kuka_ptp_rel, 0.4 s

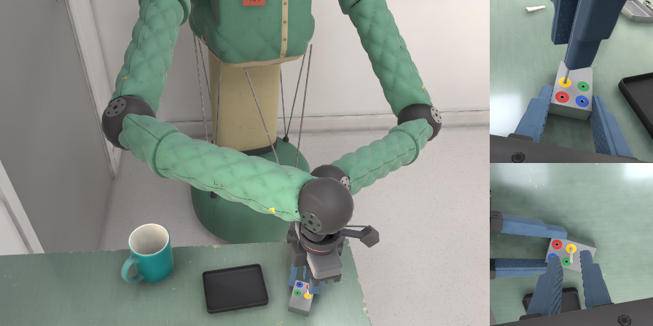R joints 76 23 -64 69 70 -102 130, 979 -139 73, 0 0 -100, 100 -1 0, 20. L joints 52 15 -57 90 -160 52 34, 951 -137 19, 77 -46 -45, -51 -86 0, 40. Torso joints 553. Camera 1428 -374 839, -70 17 -69, 23 97 0

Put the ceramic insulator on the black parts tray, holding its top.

R: PTP_REL {A1 -0.87, A2 0.06, A3 -0.08, A4 0.06, A5 -0.50, A6 0.73, A7 -0.09}
L: GRIP(29.7)
